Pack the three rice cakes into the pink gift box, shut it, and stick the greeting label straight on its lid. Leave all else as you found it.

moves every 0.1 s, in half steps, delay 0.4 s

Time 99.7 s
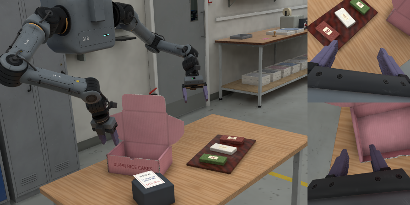C516 R445652613514593535593500463050e373555561 L546631687505572430400500493094e498570794

R503522508499500498460
R502508503500500500460
R502502499500500500460
R500500500500500500470
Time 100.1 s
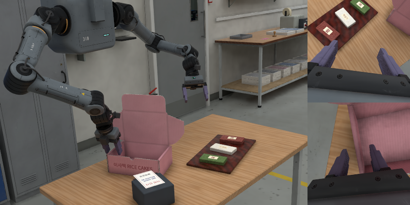C516 R447664618513593535593500464050e378563564 L546630687505572431400500493094e498570794

hold
hold
hold
hold
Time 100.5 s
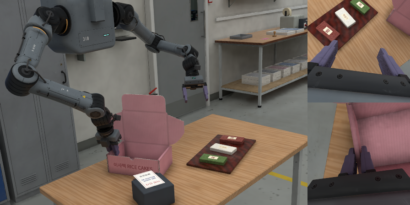C516 R447666618514593535593500464014e379565565 L546630687505572430400500493094e498570794

hold
R513500520500522500500
R524500542500542500500
R526500552500548500500
R528500548500548500500
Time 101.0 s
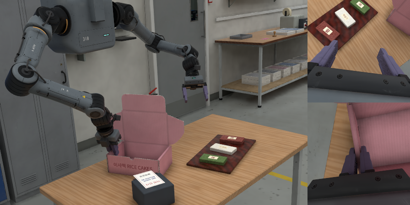C516 R447666619514593535593500464013e379565565 L546631687505572430400500493094e498570794

R533500545500546500500
R537500543500546500500e517532523
R538500542502548499500
R541500538502548499500
